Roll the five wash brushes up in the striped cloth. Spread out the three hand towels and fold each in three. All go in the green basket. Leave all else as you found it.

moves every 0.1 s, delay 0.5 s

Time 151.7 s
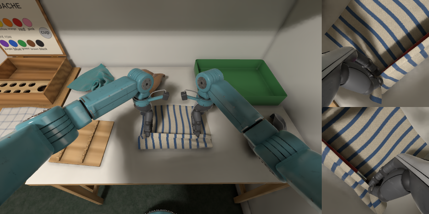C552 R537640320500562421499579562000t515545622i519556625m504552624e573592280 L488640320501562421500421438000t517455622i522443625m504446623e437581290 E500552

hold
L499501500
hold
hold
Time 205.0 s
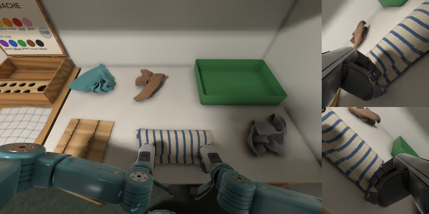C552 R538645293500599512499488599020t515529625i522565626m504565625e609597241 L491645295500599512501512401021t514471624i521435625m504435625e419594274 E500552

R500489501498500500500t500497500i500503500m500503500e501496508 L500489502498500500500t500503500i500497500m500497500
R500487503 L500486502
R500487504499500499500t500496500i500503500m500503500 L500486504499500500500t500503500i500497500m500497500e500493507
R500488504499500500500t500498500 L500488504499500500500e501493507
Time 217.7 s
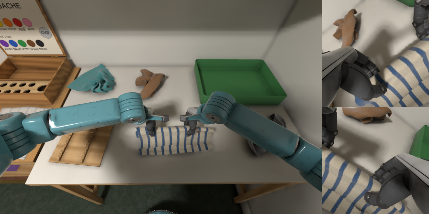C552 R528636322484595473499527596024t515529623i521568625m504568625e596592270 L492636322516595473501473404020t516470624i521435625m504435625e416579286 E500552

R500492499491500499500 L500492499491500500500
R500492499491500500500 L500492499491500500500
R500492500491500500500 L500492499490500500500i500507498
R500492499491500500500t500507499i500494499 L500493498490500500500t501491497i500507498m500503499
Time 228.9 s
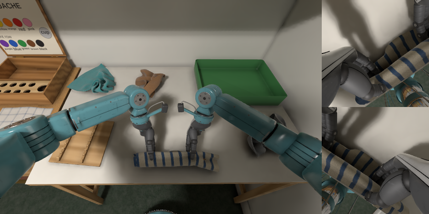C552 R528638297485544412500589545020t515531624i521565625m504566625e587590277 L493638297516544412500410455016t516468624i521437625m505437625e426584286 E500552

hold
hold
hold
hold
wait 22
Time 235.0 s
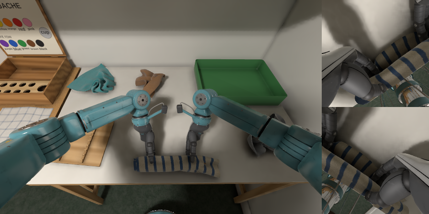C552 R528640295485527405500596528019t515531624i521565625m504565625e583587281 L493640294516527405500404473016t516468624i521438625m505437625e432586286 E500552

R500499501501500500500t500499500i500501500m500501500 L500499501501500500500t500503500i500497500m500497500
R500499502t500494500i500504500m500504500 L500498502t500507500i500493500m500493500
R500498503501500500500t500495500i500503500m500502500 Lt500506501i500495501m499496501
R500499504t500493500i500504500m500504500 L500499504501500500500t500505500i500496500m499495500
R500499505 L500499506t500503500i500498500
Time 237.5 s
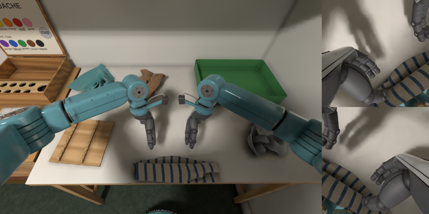C552 R528634308485562423499578563040t515519624i521574625m504575625e591582281 L493634307516562423500422438039t515480624i521426625m504426625e424579289 E500552

R500500498t500502500i500497500m500498500 L500500498t500497500i500503500m500503500
R500501491499500500500t500503500i500498500m500499500 L501501491499500500500i500502500m500502500
R500501484498500500500t501507500i500496500m500498500 L501501484t501493499i500504499m501503499
R500501480498500500500t500503500i500496500m500496500 L502501480498500500500t500497500i500504500m500504500
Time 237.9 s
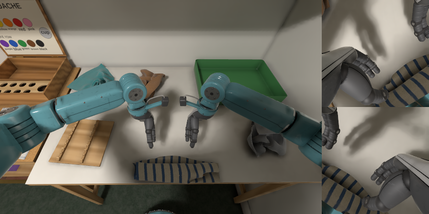C552 R528631308485570430500570571041t515519624i521575625m504575625e594581280 L492631308516570430500429429041t515481624i521425625m504425625e420578289 E500552

R500501480498500500500t500503500i500495500 L502501480t500499500i500501500m500501500
R500502481498500500500t500503500i500495500m500496500 L501502481498500500500t500496500i500503500m500502500
R500502482498500500500i500495500m500496500 L501502482498500500500t500498500i500503500m500504500
R500502483498500500500t500503500i500495500m500496500 L501502483498500500500t500497500i500504500m500505500
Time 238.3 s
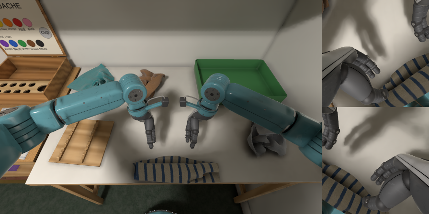C552 R528631306485570430499571571038t515521624i521573625m504573625e595582280 L493631306516569430500429430037t515479624i521427625m504427625e420578288 E500552

R500502483498500500500t500503500i500495500m500496500e506500495 L501502484498500500500t500498500i500503500m500505500
R500503484t499503500m500496500 L500503483t500497500i500504500m500505500
R500503484t499503500i500497500m500496500 L500503483i500504500m500505500
R500503483t500503500m500496500 L500503483t500497500i500504500m500504500
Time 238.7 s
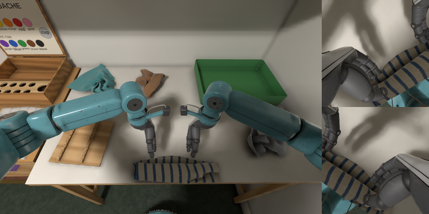C552 R528632298485568428500573569028t515525624i521568625m504569625e597584276 L493632298516568428500427431031t515475624i521430625m504429625e418581286 E500552

R501503484t500504500i500498500m500496500 L500503484t500497500i500504500m500504500
R501504485 L500504485t500497500i500503500
R500504487i500497500m500499500 L501504487t499497500i500503500m500502500
R500504489i500499500m500499500 L501504490t499497500
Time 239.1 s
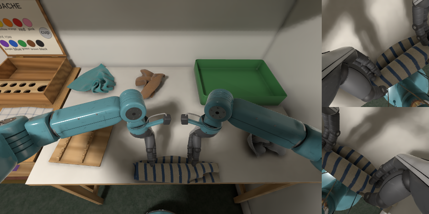C552 R528633291485566427500574567019t515529624i521562625m504564625e600584274 L494633290516566427500426433022t516472624i521435625m504435625e416583284 E500552

R500505493t500501500i500498500 L500505493t500501500i499500500
R500505496t501505499i500496499m500498500 L500505496t501497499i500502499m500502499
R500505498t500501500i500499500m500501500 L500505498t500499500i500501500m500501500
R500505499t500504499i500498499m500499500 L500505499
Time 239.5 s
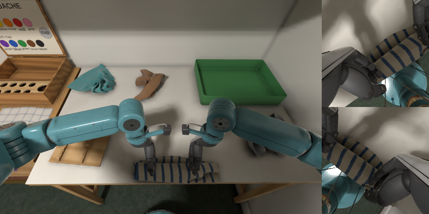C552 R528634284485566427500574567012t515533624i521560625m504560625e602586271 L494634284516566427500426433014t516469624i521440625m504440625e415585282 E500552

R500505499t500499500i500503500m500500501 L500505499t500496499i500502499m500501499
R500505499 L500505499t501491497i500506498m500503498
R500505499t500498501 L500505499t500501500i500499500m500500501
R500505500 L500505499t500500501i500499501m500500501
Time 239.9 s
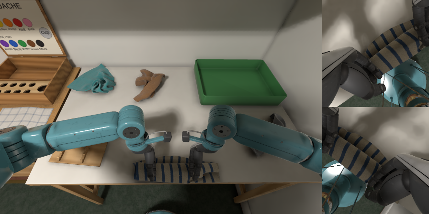C552 R528636281485566427500574567008t515534624i521557625m504559625e603587269 L494636280516566427500426433010t515467624i521441625m504441625e415586280 E500552

R500505500m500500499 L500505499t500498500i500501500m500501500
R500504500 L500504500t501493498i500505499m500502499
Lt500503501i500498501m500497501
Rm500503501 Lm500494502
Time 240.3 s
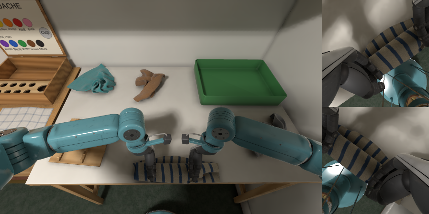C552 R528639280485566426500574567007t515536624i521558625m504558626e603587268 L494639280516566427500426433003t516462623i521445624m504443624e415587280 E500552

Lm500493502
Rm500504502 Lm500493502
R500502501m500505502 L500502502i500499500m500493502
R500502504 L500503504m500493502e501497503
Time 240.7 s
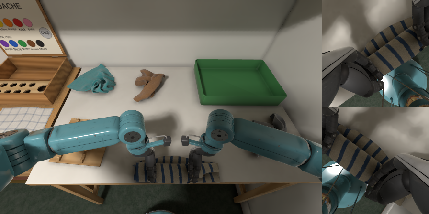C552 R528640280485566427500574567008t515535624i521559625m504556624e602588268 L494640280516566427500426433000t516460622i521446624m504446624e415588279 E500552

R500502506m500505502 L500503506m500492503
R500502507m500506502 L500503507
R500502507 L500503507m500492503
R499502508 L499502508
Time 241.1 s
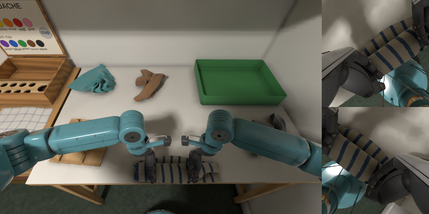C552 R528640280485567427500574567008t515535624i521559625m504556624e602588268 L494640280516566427500426433006t515465624i521442625m504444624e415588279 E500552

R499502508m499507502 L499502508
R500501508m499508502 L500502508m499490503
R500501508m499509503 L500502509
R500502509m500509503 L500502509
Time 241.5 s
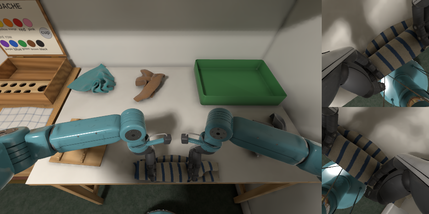C551 R528641282485566427500574567008t515535624i521559625m504556625e602588269 L494641282516566427501426433007t516465624i521442625m504444625e415587281 E500552

R501502509m500509503 L499503509m500490503
R500502508m500510503 L499503509m500490503
R500502508 L499503509m500489503
R500502509m500510503 L499503509
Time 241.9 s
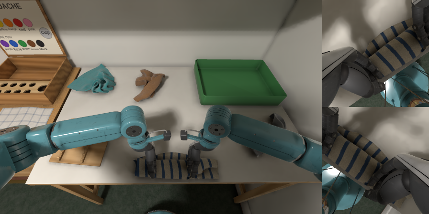C551 R528641285485566427500574567008t515535624i521559625m504556624e601588270 L494641284516566427500426433007t516465624i521441625m504444625e416586281 E500552

R500502510m500511503 L499503509
R500502510 L500503509m499488503
R500502509 L500503510
R500503509 L499503510
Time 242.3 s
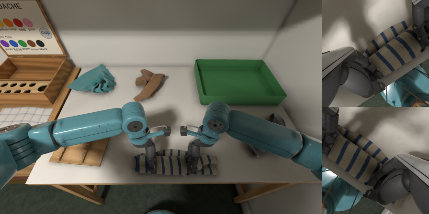C551 R528641288485566427500574567008t515535624i521559625m504556625e600587271 L494641288516567427500426433007t516465624i521441625m504443625e417586282 E500552

R500503510 L499503510
R500502510m499511503 L499503510m500488503
R500502510 L499503510
R500502510 L499503510m500488503
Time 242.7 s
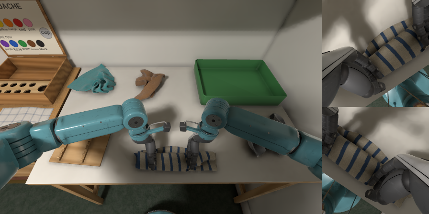C551 R528641291485566427500574567008t515535624i521559625m504557625e599587273 L494641291516567427501426433007t516465624i521441625m504443625e418585283 E500552

R500503507 L499503507
R500503504
Rm500511504
hold
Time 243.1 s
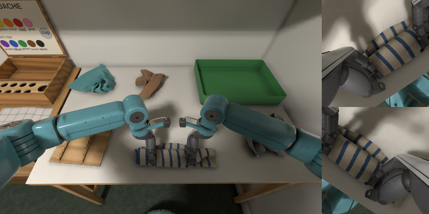C551 R528641295485567427500574567008t515535624i521559625m504558625e597587274 L494641295516567427500426433008t516465624i521441625m504442625e419584284 E500552

hold
hold
Lm499489503
hold
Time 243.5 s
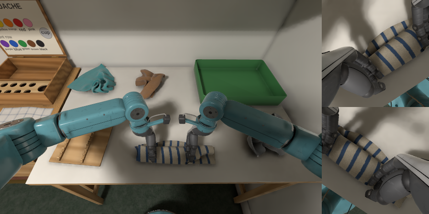C551 R528641298485567427500574567009t515535624i521559625m504558625e596586275 L494641297516567427500426433008t516465624i521441625m504441625e419584285 E500552

hold
Rm500510502
hold
hold
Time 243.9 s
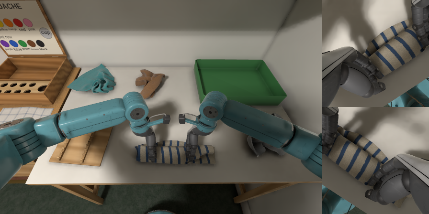C551 R528641298485567427500574567009t515535624i521559625m504559626e596586276 L494641297516567427500426432008t516465624i521441625m504441625e419584285 E500552

hold
Lm500490503
hold
hold
R500498501501500501500t500497500i500504500m500514502 L500499502501500500500t500504500i500496500m500486503
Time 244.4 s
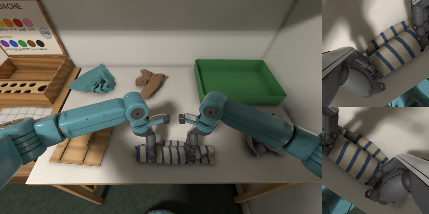C551 R528641298485567427500574567009t515535624i521559625m504558625e596586275 L494641297516567427500426432008t516465624i521441625m504441625e419584285 E500552

R500493502503500501500i500503500 L500494502503500500500t500503500i500497500
R500490502504500500500t500493500i500507500m500517501 L499491503504500500500t500507500i500493500m500483501
R500490502504500500500t500497500i500503501m499510501 L499489503504500500500t500502500i500498500m500492500
R500491502504500500500t500493500i500507500m500507499 L500490502504500500500t500507500i500493500m500496498
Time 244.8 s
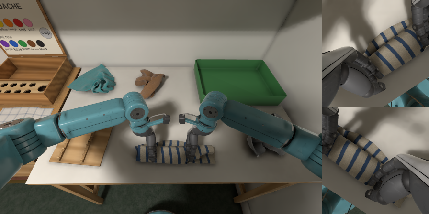C551 R528641298485567427500574567009t515535624i521559625m504558625e596586275 L494641297516567427500426432009t516465624i521441625m504441626e419584285 E500552

R500492502505500500500t500496500i500504500m500495499 L500493502505500500500t500504500i500497500m500506498
R500493503508500500500t500492500i500507500m500497499 L500494502508500500500t500508500i500492500m500502498
R500495503511500501500t500496500i500503500m500495499 L500495503510500500500t500504500i500497500m500504499
R500496503512500501500t500493500i500507500m500503499 L500495503512500500500t500508500i500492500m500496500
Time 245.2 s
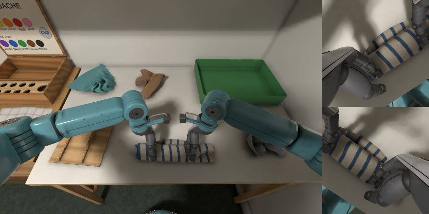C552 R528638298485570430500571571024t515530624i521564625m504574627e597585275 L493638298516570431501430429024t515470624i521436625m504426628e418583285 E500552

R500496503512500500500t500498500i500502500m500500499 L500496504513500500500t500503500i500498500m500499500
R500496504513500500500t500493500i500507500m500506500e507497498 L500497505513500500500t500507500i500493500m500493500
R500497504513500500500t500498500i500502500m500502500 L500497504512500500500t500502500i500498500m500498500e496497501
R500497504512500500500t500493500i500507500m500507500 L500497504512500500500t500507500i500493500m500493500
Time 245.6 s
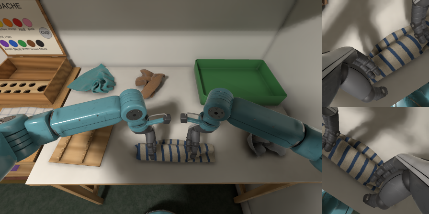C552 R528634299485577438500563578033t515523624i521570625m504573626e599584274 L494635299516577438501437422032t515476624i521430625m504428625e417581285 E500552

R500498503512500500500t500498500i500501500m500502500 L500497503513500500500t500502500i500498500m500499500
R500499502513500500500t500493500i500506500m500506500 L500499501513500500500t500507500i500494500m500494500
R500500500513500500500t500498500i500501500m500501500 L500500500512500500500t500502500i500499500m500499500
R500501499511500500500t500493500i500507500m500506500 L500500499511500500500t500507500i500494500m500493500
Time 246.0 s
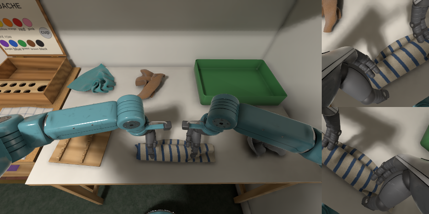C552 R528633301484587453499547588043t515518624i521576625m504576625e603583273 L494633301516587453501453412043t515482624i521424625m504424625e415581284 E500552

R500501499510500500500t500498500i500502500m500502500 L500501499510500500500t500502500i500498500m500498500
R500502498509500500500t500493500i500507500m500507500 L500502499509500501500t500507500i500493500m500493500
R500503498509500500500t500498500i500502500m500502500 L500503498509500501500t500502500i500498500m500498500
R500504499509500500500t500493500i500507500m500507500 L501504498509500500500t500507500i500493500m500493500
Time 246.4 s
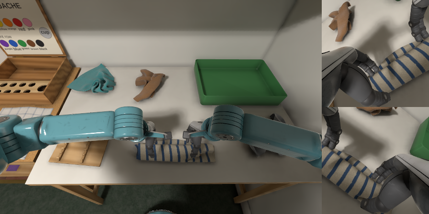C552 R528632303485594471500530595053t515513624i521581625m504581625e605583270 L493632303516594471501470405053t515488624i521419626m504419625e413581284 E500552

R500505499509500500500t501497500i500502500m500503500 L500505498509500500500t500502500i500498500m500498500
R500506498509500500500t501493500i500507500m500507500 L500506498509500500500t500507500i500493500m500493500
R500506498510500500500t500497500i500503500m500503500 L500507498509500500500t500503500i500497500m500497500e500504497
R500507498510500500500t500494500i500506500m500506500 L500507499510500500500t500506500i500494500m500494500
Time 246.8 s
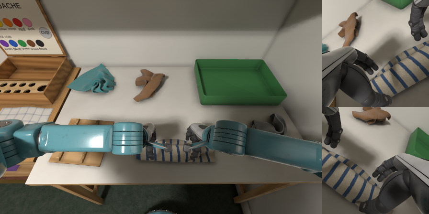C552 R528633303484598485499515599064t515507625i521587626m504587625e606585267 L493633303515598485501485401064t515493624i521414626m504413626e413582282 E500552

R500507499509500500500 L500507499509500500500
R500505499505500500500 L500505499505500500500
L500502500502500500500
L500500500
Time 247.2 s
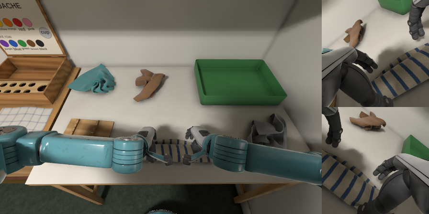C552 R528635303485599498500502600076t515502625i521593626m504592625e607587263 L494635303515599498501498400075t515498624i521408626m504408626e413585280 E500552

hold
R500501500 L500501500
R500504500 L500504500
R500508500 L500508500499500500500
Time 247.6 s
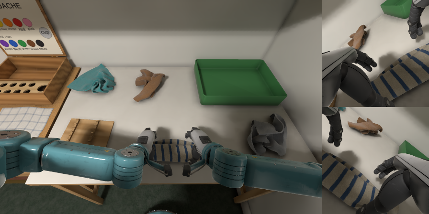C552 R528637303485598508499491600085t515497625i521597626m504597625e608590259 L494637303515598508501508400084t515503624i522403626m504404626e413587279 E500552

R500509501499500500500 L500509500
R500509500 L500509500499500500500
R500510500499500500500 L500510500499500500500
R500510500e500499501 L500510500499500500500
R500509501499500500500e500499502 L500510501499500500500
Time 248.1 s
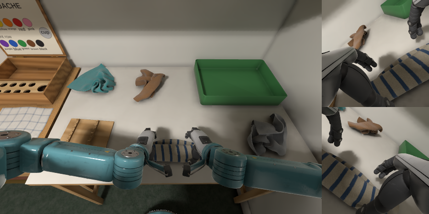C552 R528638303485598508499492600085t515497625i521597626m504597625e608590259 L494638303515598509501509400084t515503624i522403626m504403626e413587279 E500552

R500509501 L500509501
R500510500499500500500 L500509501499500500500
R500509500499500500500 L500509500
R500505500
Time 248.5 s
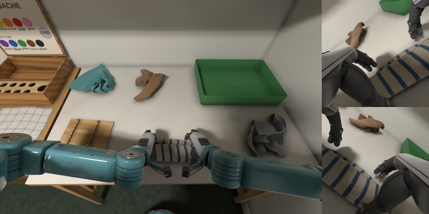C552 R528642303485599507499493600085t515497625i521597626m504597625e607591258 L494642303515599507501507400084t515503624i522403626m504403626e413589278 E500552

L500502500
hold
Lt501500500
Rt500502500i500498500m500497500 Lt501497500i500502500m500502500
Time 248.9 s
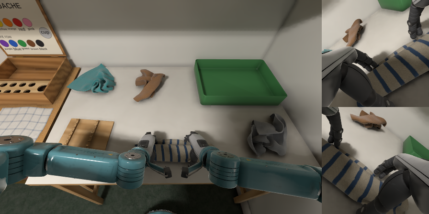C552 R528646303485599506499494600085t515497625i521597626m504597625e607591258 L494646303515599506501506400084t515503624i522403626m504403626e414590277 E500552

Ri500499500m500499500 Li500501500m500501500
Rt500506501i500497501m500498500 Lt500493501i499503501m500502500
Rt500499500i500501500 Lt500489501i499506501m500504500
Rt500503500i500498500m500498500 Lt500488501i500507501
Rt500506500i500496500m500497500 L499501501500500500500i500505500
Rt500509501i499494501m500497500 Lt500505500i500497499m500499500
Rt500497499i500501499m501500500 Lt500508499
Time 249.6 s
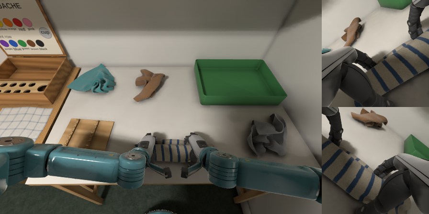C552 R528648303485599505499495600082t515499625i521596626m504595625e606592258 L494648303515599505501505400082t515502624i521404626m504404626e414590276 E500552

R500501500t500499499i500502499m500499500 Lt500505499i500497499m500502500
Rt500503500i500499500m500498500 Li500499500m500501500
Rt500510500i500494501m500495500 Lt500494500i500502500m500502499
Rt500510500i500493500m500495500 Lt500489500i500506500m500504499
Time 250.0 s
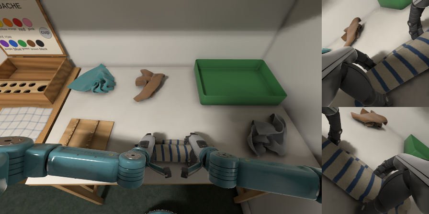C552 R528648304485599505499495600076t515502625i521593626m504594625e606592258 L494647303515599505501505400069t515494625i521411627m504408626e414590276 E500552

Rt500505500i500497500m500497500 Lt500492501i500504500m500503500
Rt500507500i500495500m500495500 Lt500490500i500506500m500504500
Rt500498500i500500499m500497500 Lt500494500m500504500
Rt500500499i500502500m500499500 Lt500492500i500505500m500504500
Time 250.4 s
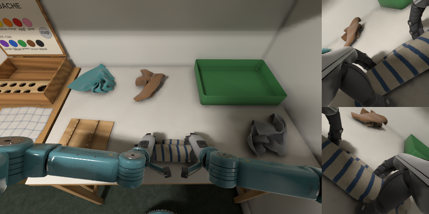C552 R528648303484599505499495600072t515504625i521591626m504591625e606592258 L493648303515599505501505400076t515499624i521407626m504408626e414590276 E500552

Rt500505500i500499500m500498500 Lt500491499i500506500m500505500
Rt500508500i500496500 Lt500493500m500505500
Rt500508500i500495500m500497500 Lt500493499i500505499m500506500
Rt500509499i500494500m500496500 L501501500t500495499i500505499m500506500
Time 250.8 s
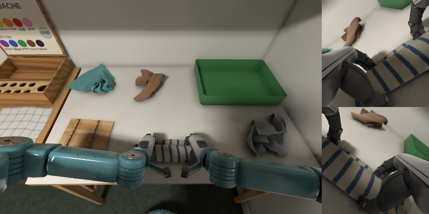C552 R528648303485599505499495600059t515512625i521585626m504585625e606592258 L493648303515599505501505400062t516491625i521413626m504412625e414590276 E500552

Rt500509498i500494499m500495499 Lt500494499i500505499
Rt500508499i500493499m500494499 L500501500t500493500i500505500m500505500
Rm500495499 Lt500497500
Rt500506500i500495500m500495500 Lt500494500i500505500m500505500
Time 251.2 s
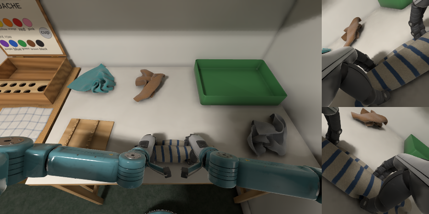C552 R528648303485599505499495600055t516514625i521584626m504584625e606592258 L493648303515599505501505400050t516484624i521419626m504417625e414590276 E500552

R500501500t500506499i500495500m500495500 Lt500495499m500505499
Rt500507499i500495500m500495500 Lt500493498i500506499m500505499
Rt500508498i500494499m500495499 Lt500492498i500506499m500505499
R500501500m500494499
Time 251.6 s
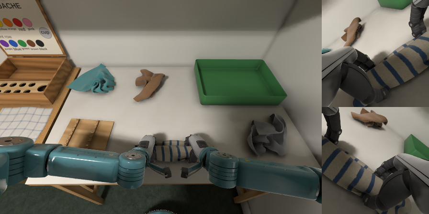C552 R528648303485599505499495600039t516523623i521578625m504578625e606592258 L494648303515599505501505400038t516478624i521425625m504423625e414590276 E500552

Lt500492499
L500502500
hold
Li500506499m500505499
